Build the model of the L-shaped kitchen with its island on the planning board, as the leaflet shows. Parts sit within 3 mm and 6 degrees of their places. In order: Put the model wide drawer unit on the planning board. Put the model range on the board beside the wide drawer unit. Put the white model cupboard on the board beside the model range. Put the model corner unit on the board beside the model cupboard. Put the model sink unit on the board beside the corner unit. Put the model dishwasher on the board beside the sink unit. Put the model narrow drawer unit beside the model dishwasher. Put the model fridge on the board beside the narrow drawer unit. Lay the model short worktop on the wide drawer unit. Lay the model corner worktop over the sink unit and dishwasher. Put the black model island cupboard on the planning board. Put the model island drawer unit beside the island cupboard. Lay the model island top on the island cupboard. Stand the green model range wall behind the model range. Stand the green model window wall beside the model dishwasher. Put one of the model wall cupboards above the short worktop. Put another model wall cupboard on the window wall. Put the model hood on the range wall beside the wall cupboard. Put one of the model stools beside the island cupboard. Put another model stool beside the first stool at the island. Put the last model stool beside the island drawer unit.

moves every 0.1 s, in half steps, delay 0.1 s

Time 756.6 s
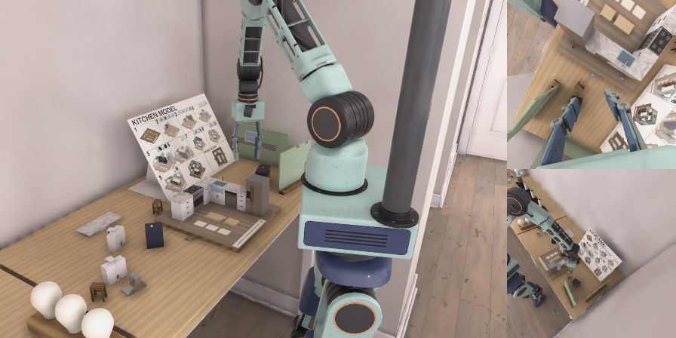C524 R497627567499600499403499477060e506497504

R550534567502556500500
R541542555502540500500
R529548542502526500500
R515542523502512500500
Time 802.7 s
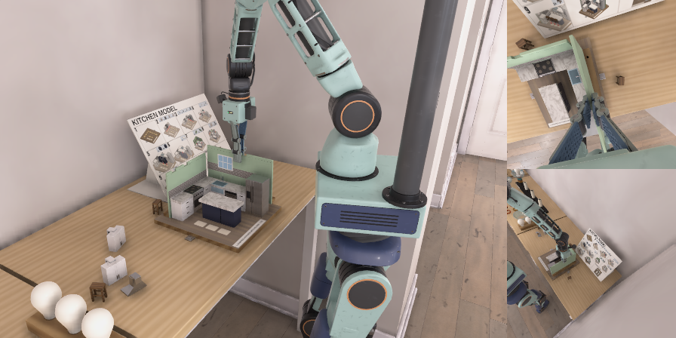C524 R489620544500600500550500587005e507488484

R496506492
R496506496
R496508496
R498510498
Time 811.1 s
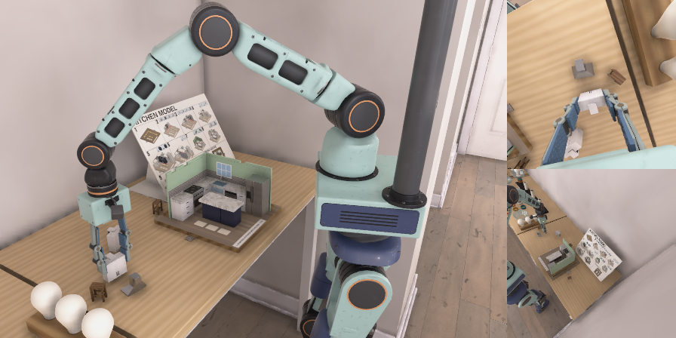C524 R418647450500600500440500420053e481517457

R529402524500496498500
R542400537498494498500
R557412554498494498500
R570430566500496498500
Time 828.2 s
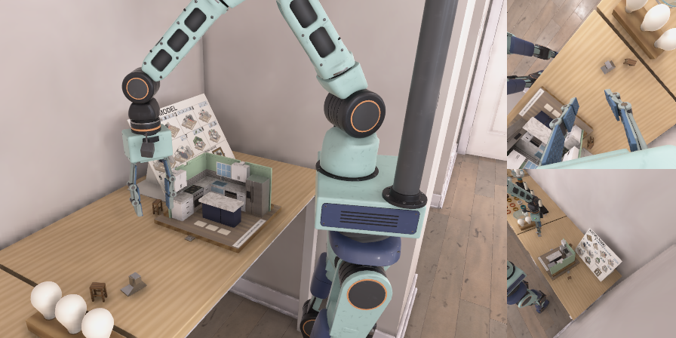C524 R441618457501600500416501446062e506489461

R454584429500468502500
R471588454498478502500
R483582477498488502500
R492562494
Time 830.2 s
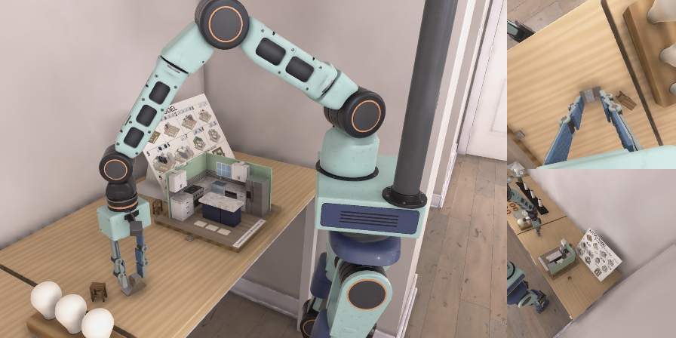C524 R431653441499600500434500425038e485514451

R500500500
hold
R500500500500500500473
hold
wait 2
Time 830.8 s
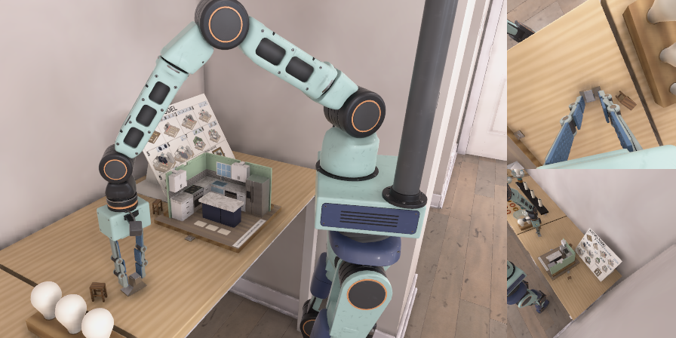C524 R431653441499600500434500425029e485514451

hold
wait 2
R500500500500500500490
hold
hold
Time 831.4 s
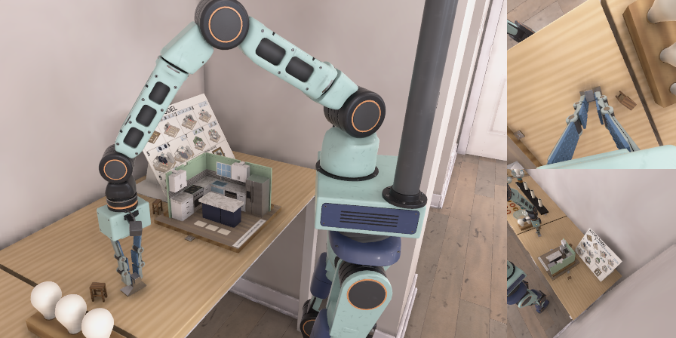C524 R431653441499600500434500425017e485514451

hold
hold
R500480502500502500500
R502458502500506500500
R502432506500516500500
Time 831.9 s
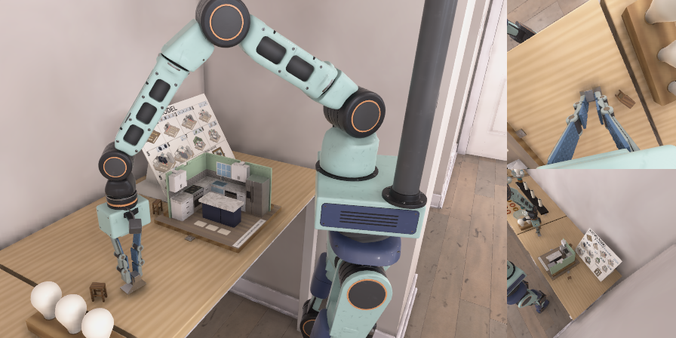C524 R431650441499600500433499426017e485513452

R503416512500528498500
R505402522500546498500
R508398533500562498500
R512406541500572498500
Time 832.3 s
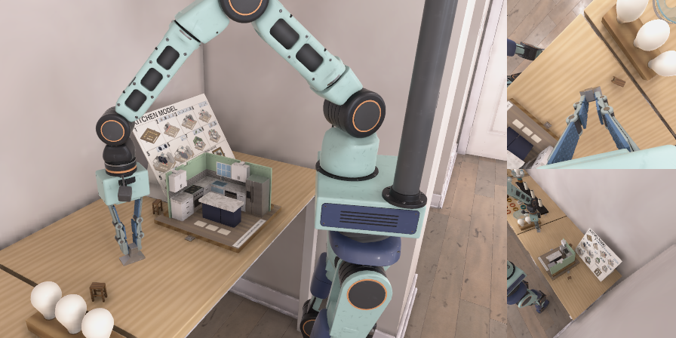C524 R432631445499600500415499447017e494502453

R513416551502578498500
R516428561502578498500
R518436569502578500500
R521446577500578500500
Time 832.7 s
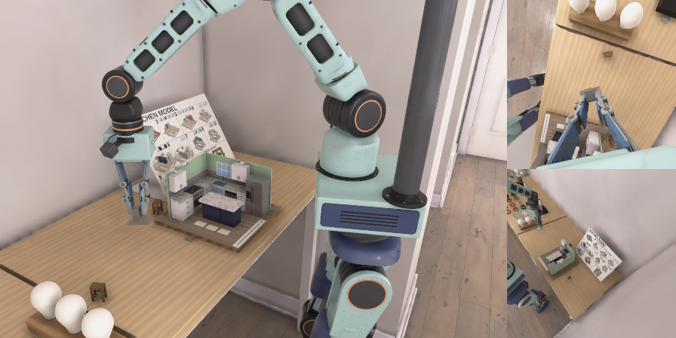C524 R435613457500600500400500502017e505492454

R523454584500578498500
R523464588502578498500
R522472592502580498500
R526480594502580498500
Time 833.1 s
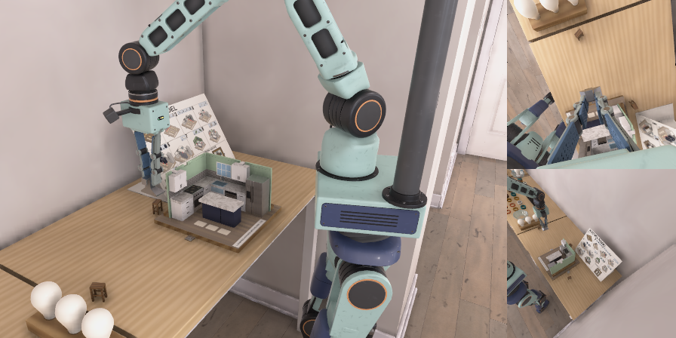C524 R440603475500600500419500558017e512486458

R526486596500580498500
R524490596500578498500
R526494594502576498500
R526496596502578498500
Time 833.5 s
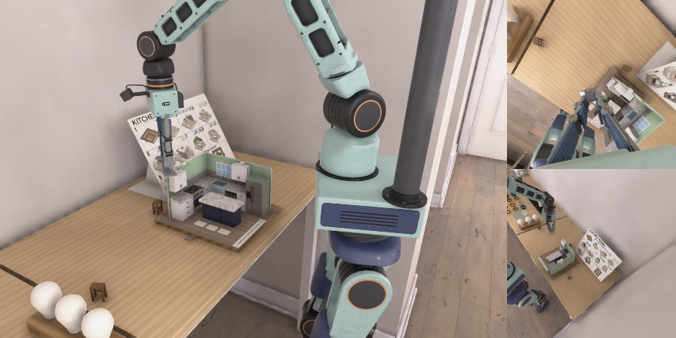C524 R446600496502600500465501594017e512485462

R526498596502580498500
R526502602502576498500
R528508604502572500500
R528520600500558500500
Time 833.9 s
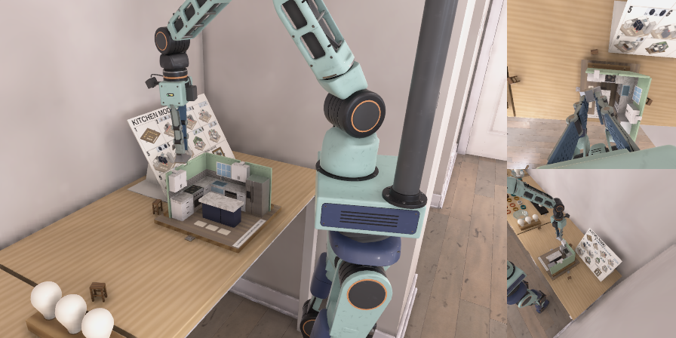C524 R452600517503600499523500597017e508487466

R525534590500540500500
R516554563502522500500
R510566533502510500500
R505556510
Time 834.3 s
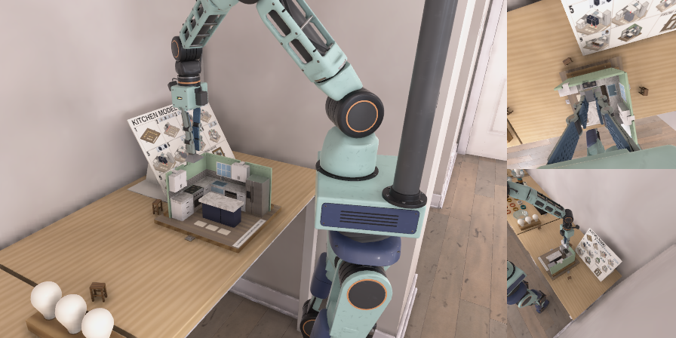C524 R456609534503600498549501587017e500493474

R502540502
R500520500
hold
hold
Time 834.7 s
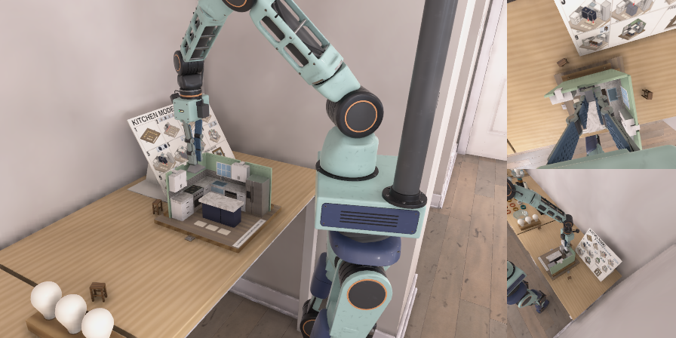C524 R457617534502600498549500587017e495497475

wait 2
R498500498
R494502496
R490502493
R488502493
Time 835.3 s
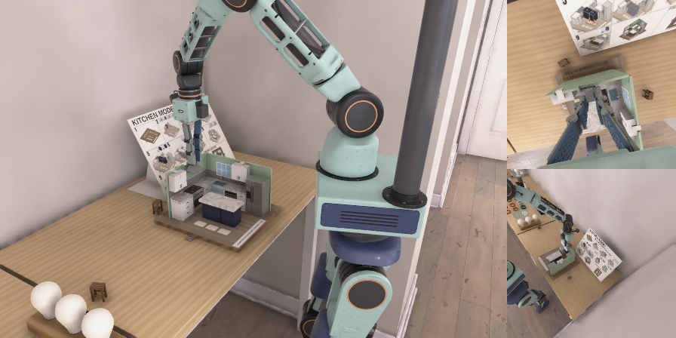C524 R456617534502600498549500587017e495497475

R490502493
R490504495
R490504495
R490506495
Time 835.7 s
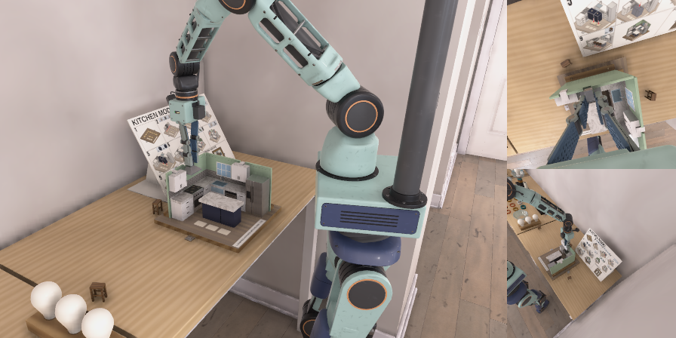C524 R454618533502600498549500587017e494498475

R494508496502500502500
R498510498
R502510500
R500512502
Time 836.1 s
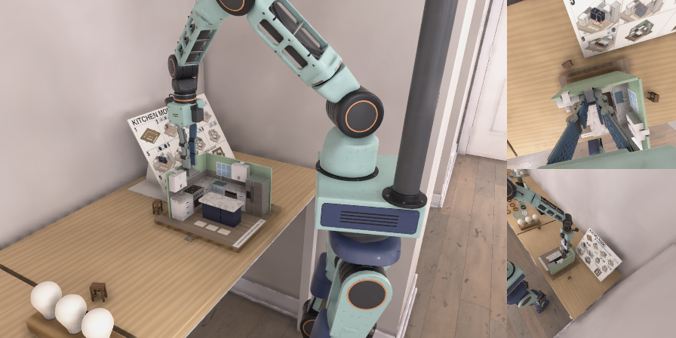C524 R453619532502600499549500587017e493499474

R500512500
R500510500
R500510500
R500512500
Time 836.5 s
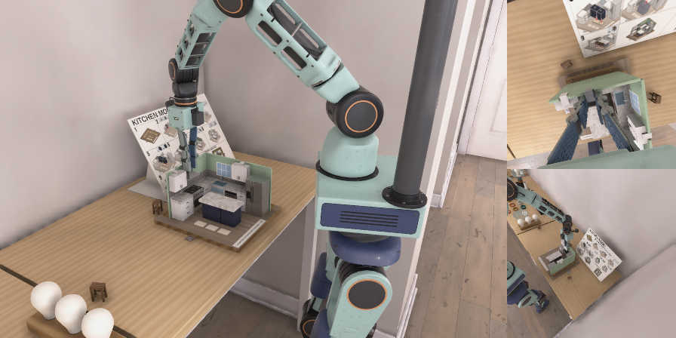C524 R453622532501600499549500587017e492500475

R500500500
hold
hold
hold
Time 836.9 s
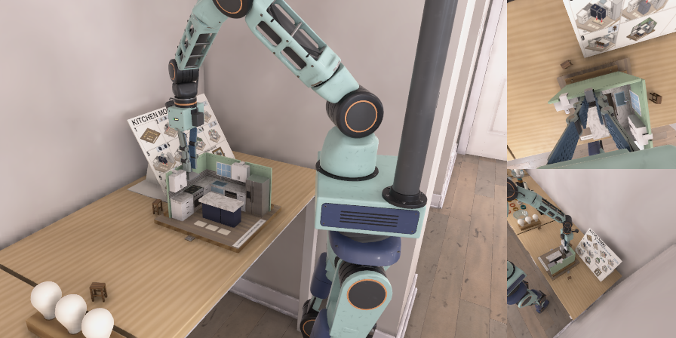C524 R453622532502600499549500587017e492500475

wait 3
R500500502
hold
R502502504
R502502504
hold
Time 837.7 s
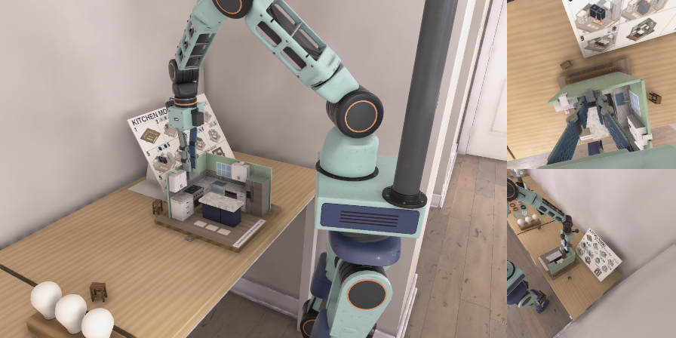C524 R453622532502600499549500587017e492500475

R500500502
R500502500
hold
R500506498
R500510498
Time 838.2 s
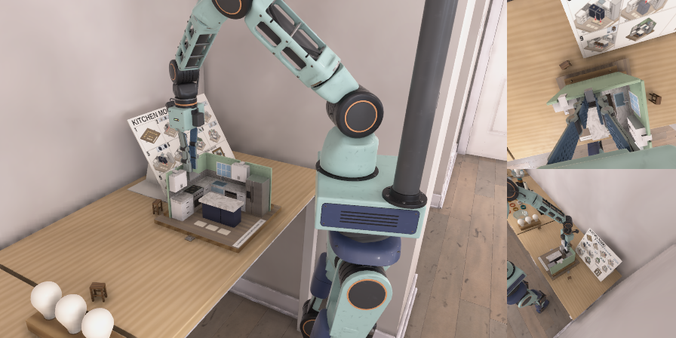C524 R453623533502600499549500587017e492500475

R500512498
R500510498
R500500500
hold
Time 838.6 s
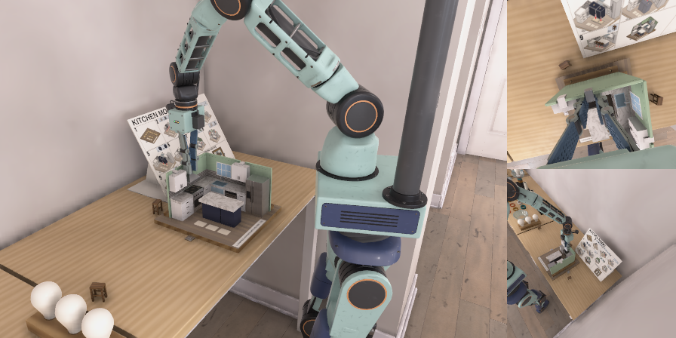C524 R453624533501600500549500587017e491501475

hold
hold
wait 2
R500500500500500500510
R500500498500500500509
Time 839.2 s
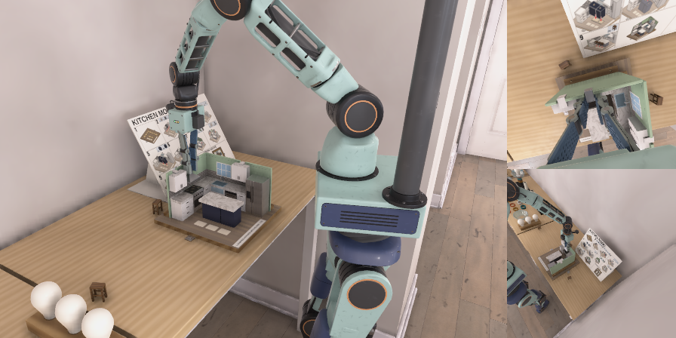C524 R453624533502600499549500587017e491501475

hold
hold
hold
hold
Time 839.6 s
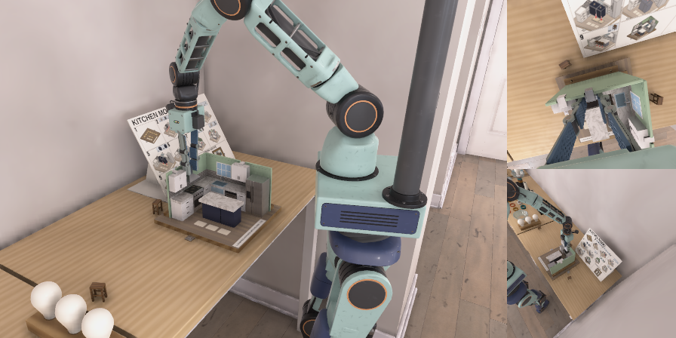C524 R453624532502600499549500587026e491501475

R500482502
R500460502
R504438504
R513430509498496500500
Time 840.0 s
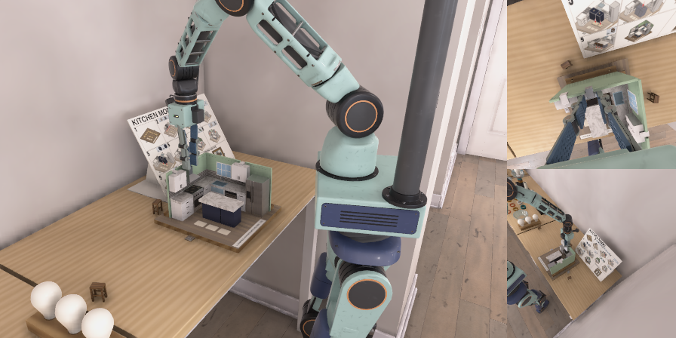C524 R453618533501600499549500587026e493499475

R537446522498486498500
R562468540500474498500
R581486553500460500500
R595496560500446500500
